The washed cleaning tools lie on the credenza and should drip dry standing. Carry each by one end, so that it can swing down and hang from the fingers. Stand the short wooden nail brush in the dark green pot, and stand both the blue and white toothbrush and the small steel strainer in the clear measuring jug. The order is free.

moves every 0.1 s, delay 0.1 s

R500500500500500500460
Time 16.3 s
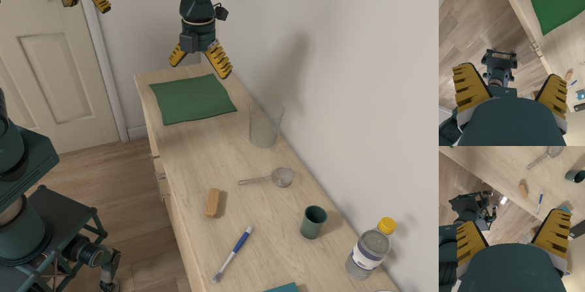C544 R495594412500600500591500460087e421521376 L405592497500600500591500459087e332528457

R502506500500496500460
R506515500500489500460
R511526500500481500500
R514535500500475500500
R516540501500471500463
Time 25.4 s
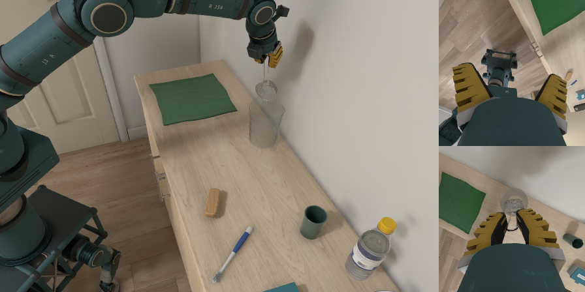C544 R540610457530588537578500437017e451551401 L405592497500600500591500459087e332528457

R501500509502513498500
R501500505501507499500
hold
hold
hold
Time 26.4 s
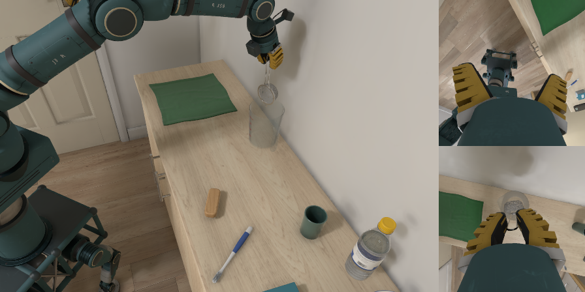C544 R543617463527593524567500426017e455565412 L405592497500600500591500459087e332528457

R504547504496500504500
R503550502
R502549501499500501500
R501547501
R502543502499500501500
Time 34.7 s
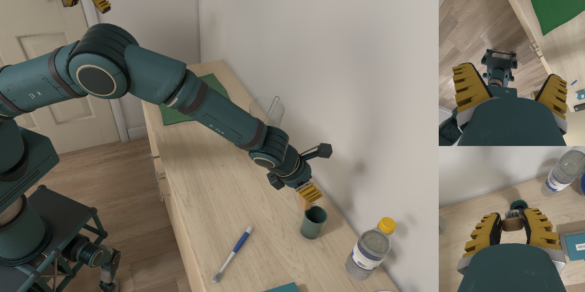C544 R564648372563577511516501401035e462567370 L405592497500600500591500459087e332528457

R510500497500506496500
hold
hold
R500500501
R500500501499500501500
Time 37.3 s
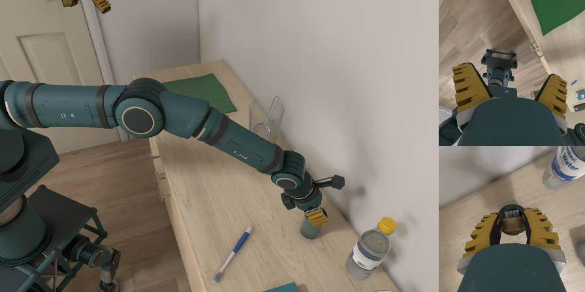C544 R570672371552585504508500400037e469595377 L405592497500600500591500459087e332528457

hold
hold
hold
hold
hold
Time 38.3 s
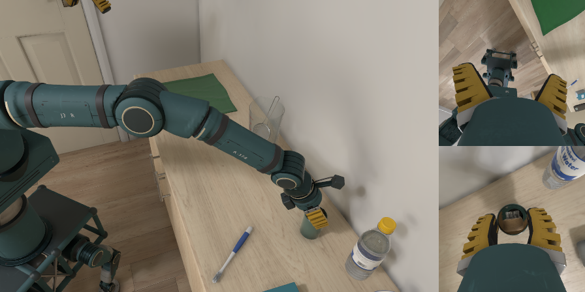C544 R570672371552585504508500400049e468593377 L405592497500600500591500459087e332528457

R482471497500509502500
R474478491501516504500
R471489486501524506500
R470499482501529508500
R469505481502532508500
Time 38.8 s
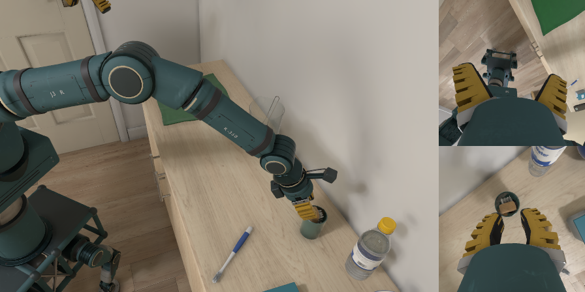C544 R559662367546588492483501402030e465575385 L405592497500600500591500459087e332528457

R469506480502532508500
R469506481503532507500
R470506482504531507500
R470506482505531506500
R470506482505531506500
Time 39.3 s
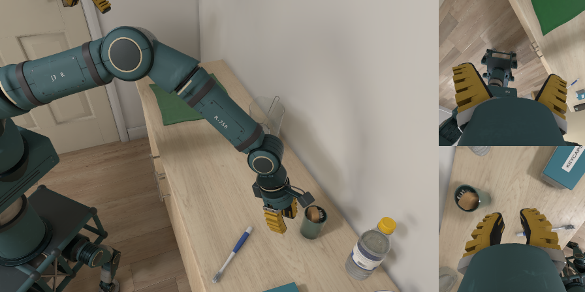C544 R543665357526594478433501426030e464573392 L405592497500600500591500459087e332528457

R470505482506531505500
R470505482507531505500
R469506481507531504500
R469506481507531503500
R469505482507531502500
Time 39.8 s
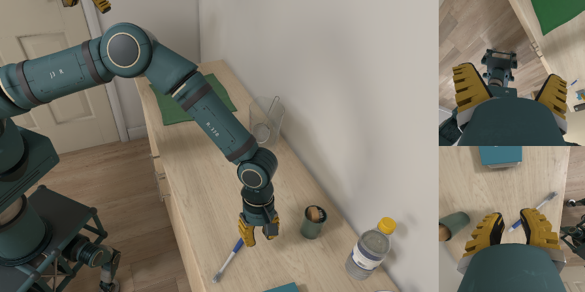C544 R527668347506598480404500473030e464572390 L405592497500600500591500459087e332528457

R470505482508531501500
R470505482508531500500
R470506482507530499500
R471505483507530498500
R473504484507528498500
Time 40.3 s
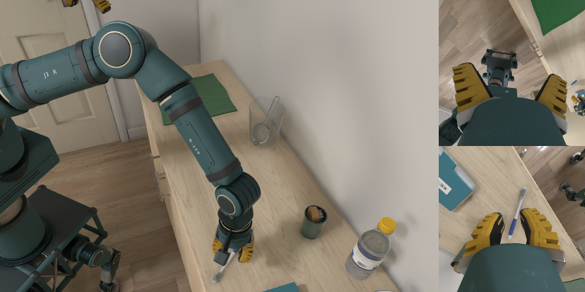C544 R512671338498600493404500528030e463568383 L405592497500600500591500459087e332528457

R479503487505521498500
R484503490503515498500
R492502495502508499500
R498500499501503500500
hold
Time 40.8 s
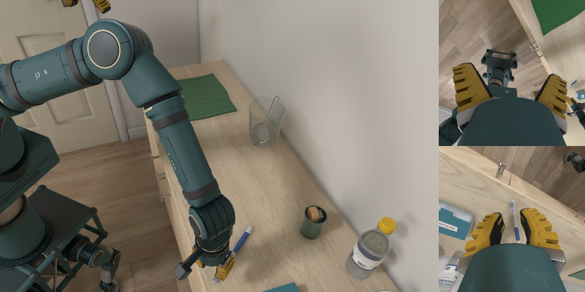C544 R503672333500600500416500555030e462566379 L405592497500600500591500459087e332528457

hold
R500510500500500500483
R500520500
R499531500
R500535499
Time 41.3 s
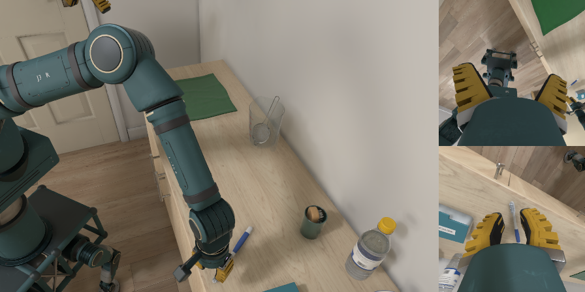C544 R503677333500600500417500555028e464571378 L405592497500600500591500459087e332528457

R500534499
R500528500
R500521500
R500515500
R500508500
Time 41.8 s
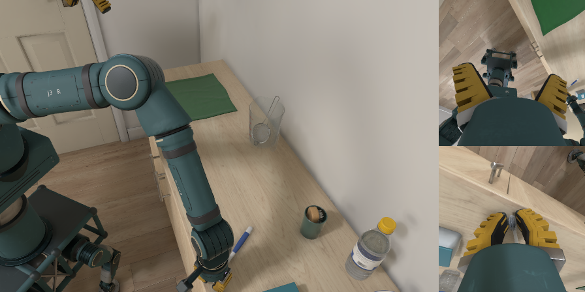C544 R503692332500600500417500555015e467581376 L405592497500600500591500459087e332528457

hold
hold
R500499500500500500493
hold
hold
hold
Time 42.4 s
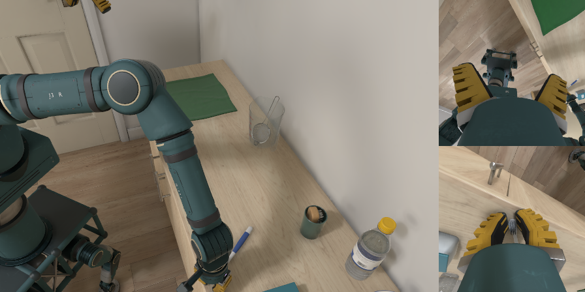C544 R503693333500600500416500555011e467582375 L405592497500600500591500459087e332528457

hold
hold
hold
R500500500500500500497
hold
hold
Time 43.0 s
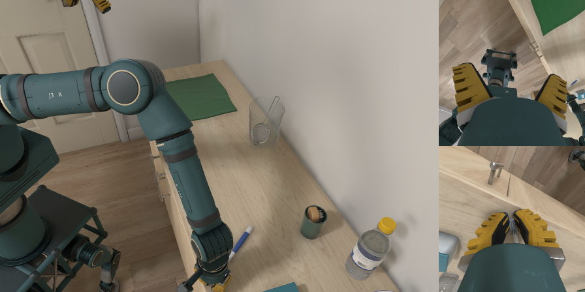C544 R503693333500600500416500555008e467582375 L405592497500600500591500459087e332528457

R500501500500500500505
hold
hold
hold
hold
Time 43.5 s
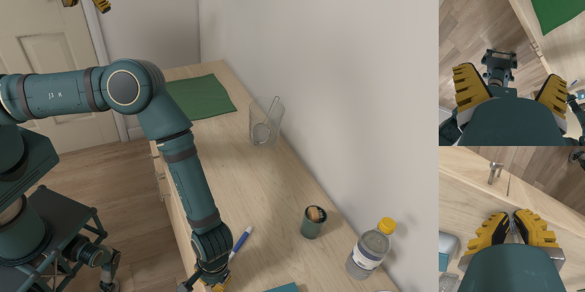C544 R503693333500600500416500555013e467582375 L405592497500600500591500459087e332528457

hold
R500500500500500500494
hold
hold
hold
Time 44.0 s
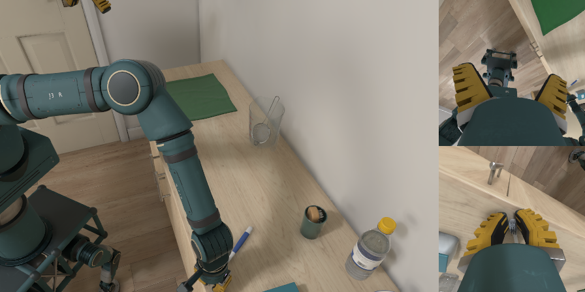C544 R503693333500600500416500555009e467582375 L405592497500600500591500459087e332528457

hold
hold
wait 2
R501490501
R503480504e497486508
R507469510e495479515
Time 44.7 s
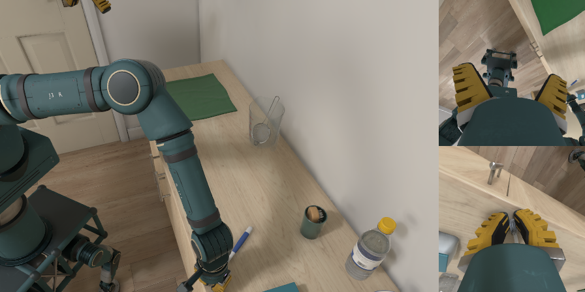C544 R504691333500600500417500555009e466579377 L405592497500600500591500459087e332528457

R510464516
R514458521
R515456522
R516455522
R516454523
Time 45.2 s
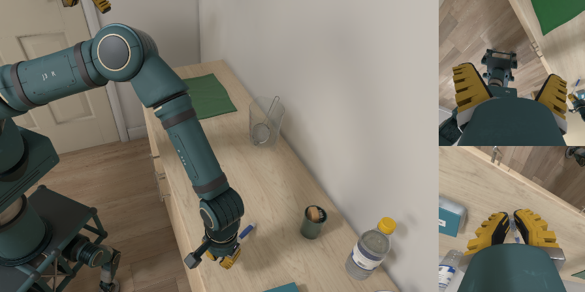C544 R510671342500600500416500555009e461565386 L405592497500600500591500459087e332528457

R515455524500499500500
R515456525499498501500
R514458528498494501500
R513460532497490502500
R512462537496485502500
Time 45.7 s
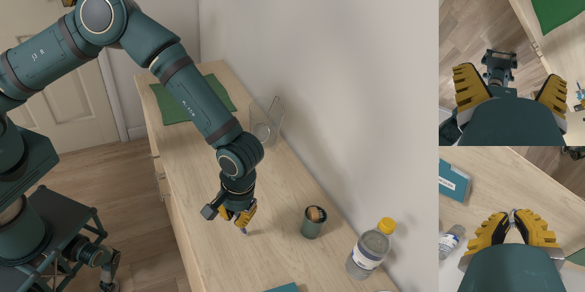C544 R517647356500600498413501550009e455554395 L405592497500600500591500459087e332528457

R510466541495480503500
R509470544494477503500
R507473543493476502500
R507474543492475501500
R507474544492475501500
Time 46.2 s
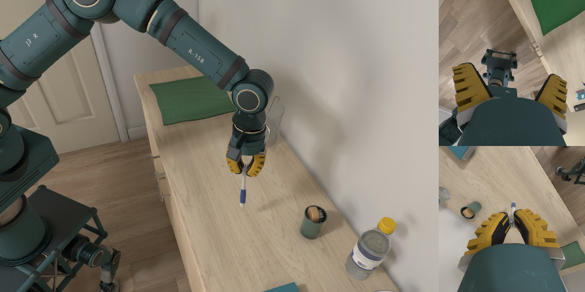C544 R522631377499599487401500514009e447548406 L405592497500600500591500459087e332528457

R507474543492475501500
R507475542492475500500e486495522
R507475543493475499500
R507475545493475498500
R507477542493476497500
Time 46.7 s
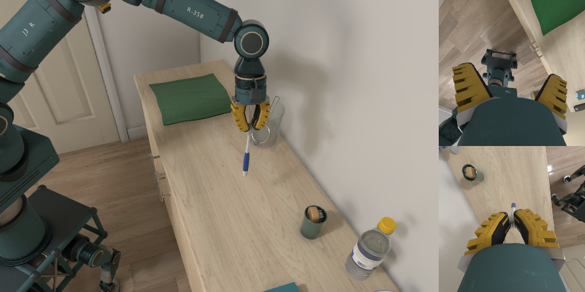C544 R525617400508596475405500469009e440544416 L405592497500600500591500459087e332528457

R507479542493475496500
R507482542494475496500
R507484542494476496500
R507488539495478496500
R506492539496478496500
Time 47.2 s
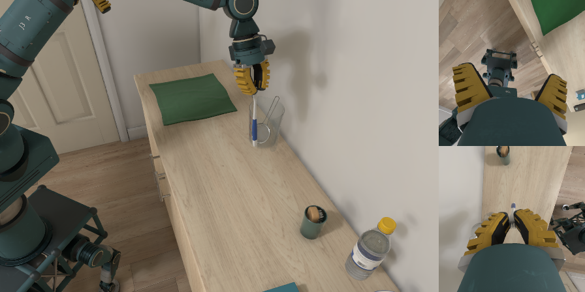C544 R528607421527592471427500432009e434543423 L405592497500600500591500459087e332528457

R506495538497478495500
R506497537497478495500
R506499539497478495500
R506500538498478495500
R506500537499478495500
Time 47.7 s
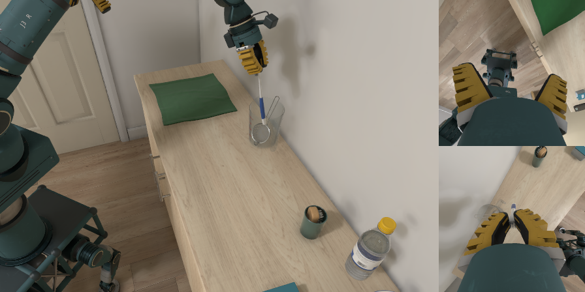C544 R531605441544587480459500409009e431543427 L405592497500600500591500459087e332528457

R506499537499478494500
R506500537499479494500
R506500538499478495500
R506500537500478495500
R505500535501480495500
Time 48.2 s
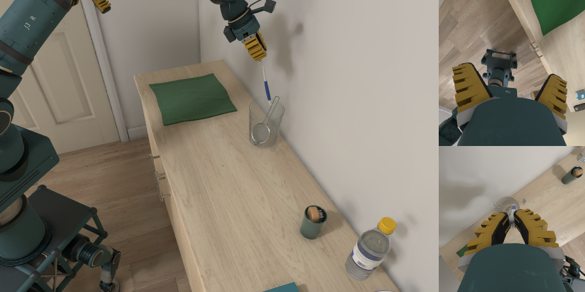C544 R534605461556583498497500400009e432545428 L405592497500600500591500459087e332528457

R504499531501483495500
R504500522500487496500
R502500512
R501500504501497499500
hold
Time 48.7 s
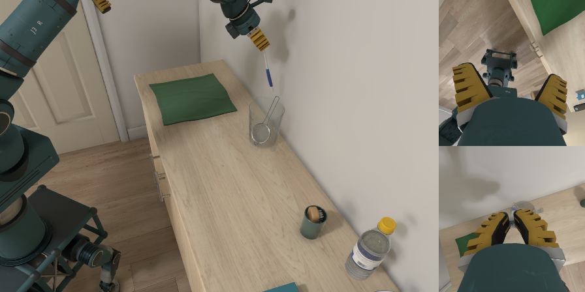C544 R536605473560579512520499402009e434547428 L405592497500600500591500459087e332528457

R500500499
R500501500500500501500
R502504500499500504500
R505509500498500508500
R509513501498500512500
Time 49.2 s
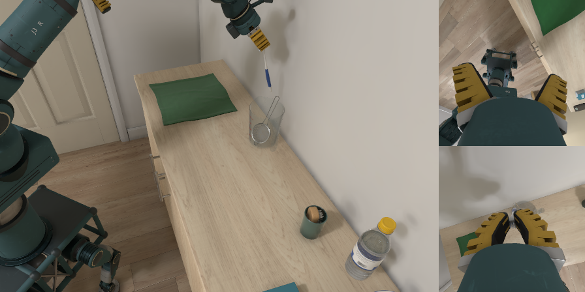C544 R536606473558581512521500402009e437550427 L405592497500600500591500459087e332528457

R510516502497500514500
R509524503497500513500
R506532504496500510500
R503541506496500506500
R501547507495500502500
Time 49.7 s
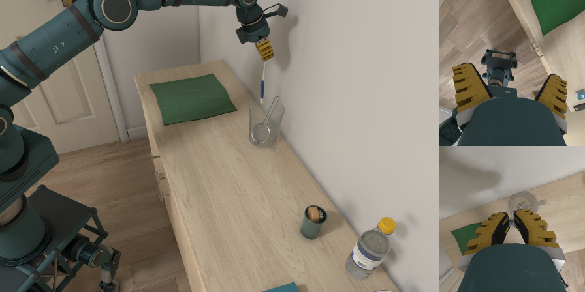C544 R541618474540592506521498402009e448571430 L405592497500600500591500459087e332528457

R499547507496500500500
R498544507496500499500
R499539506497500499500
R499536505497500499500
R499528502
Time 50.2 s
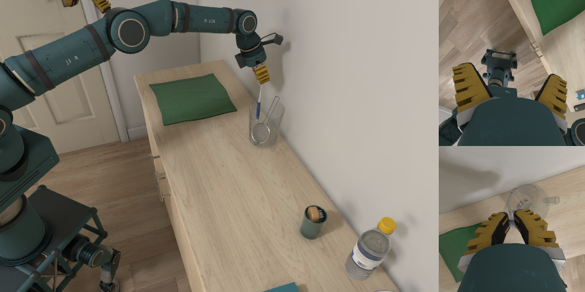C544 R540641478539592500520491403009e450584434 L405592497500600500591500459087e332528457

R499520501499500499500
R500510500
hold
hold
hold
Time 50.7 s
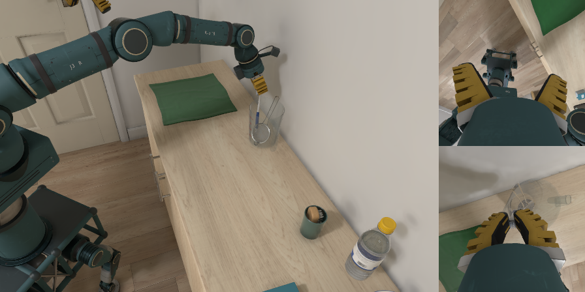C544 R540648478540591499520490403009e449587435 L405592497500600500591500459087e332528457

R500500500500500500520
hold
hold
hold
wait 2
R498494499
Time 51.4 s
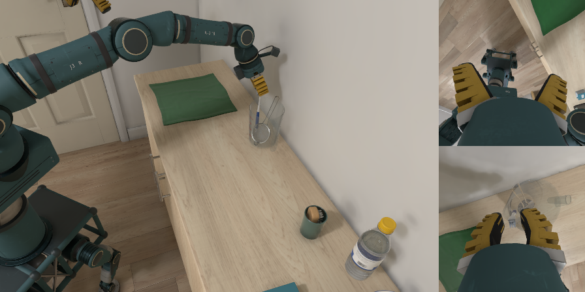C544 R540648478540591499520490403031e449587435 L405592497500600500591500459087e332528457

R496485497
R490475495500500501500
R484470491500500502500
R477468487499501505540
R469470482498501508540
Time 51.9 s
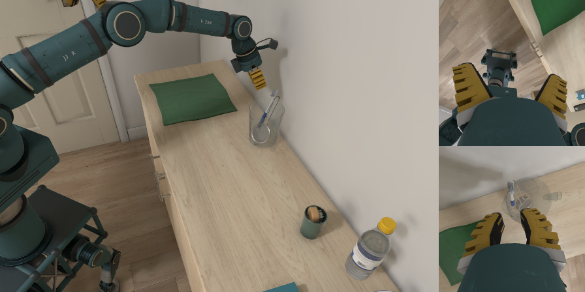C544 R535638475539592499520490403031e445569434 L405592497500600500591500459087e332528457

R464474479498501510540
R464478479498501510540
R469482481498501509526
R477486486498501507500
R486491491498501505500
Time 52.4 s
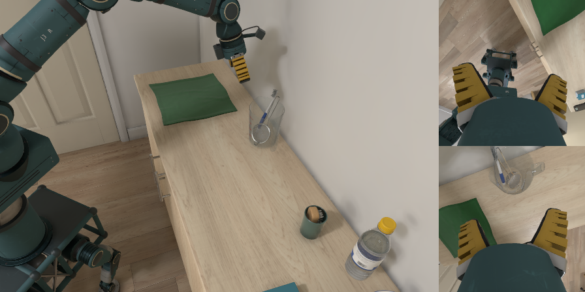C544 R518626465525597495520490403087e437550427 L405592497500600500591500459087e332528457

hold
R499500499
hold
R500500500
hold
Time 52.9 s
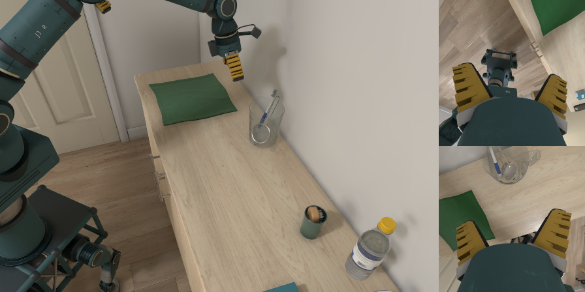C544 R516625464522597494520489403087e436549427 L405592497500600500591500459087e332528457

hold
hold
hold
hold
hold
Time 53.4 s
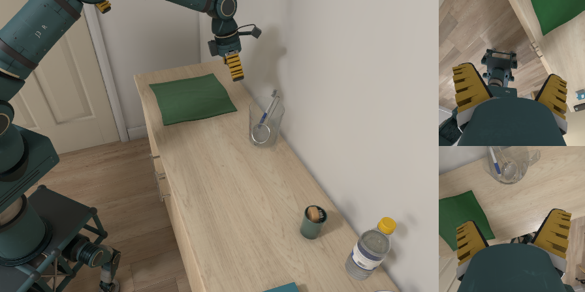C544 R516625464522597494520489403087e436549427 L405592497500600500591500459087e332528457

hold
hold
hold
hold
hold
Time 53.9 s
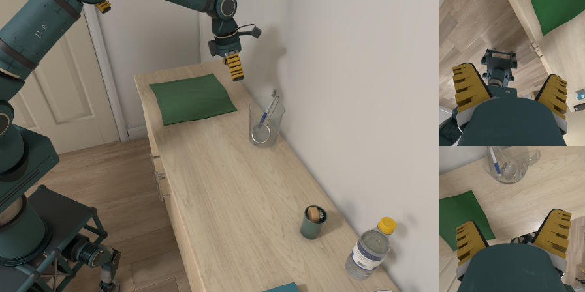C544 R516625464522597494520489403087e436549427 L405592497500600500591500459087e332528457

done
